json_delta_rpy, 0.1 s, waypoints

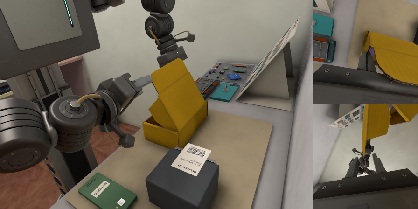R 465 1 217, -5 99 -9, -69 -10 -72, 40. L 464 219 133, 38 -2 -93, -2 -100 1, 2. Base. Camera 759 -339 404, -53 70 -48, 83 55 -11

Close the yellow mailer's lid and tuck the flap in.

{"right": {"position": {"x": 0.7, "y": 3.9, "z": 1.0}, "rotation": {"roll": 1.9, "pitch": 8.6, "yaw": -2.5}, "grip": 0.39}, "left": {"position": {"x": 0.7, "y": -0.3, "z": -0.4}, "rotation": {"roll": -0.2, "pitch": 0.6, "yaw": -0.2}, "grip": 0.01}}
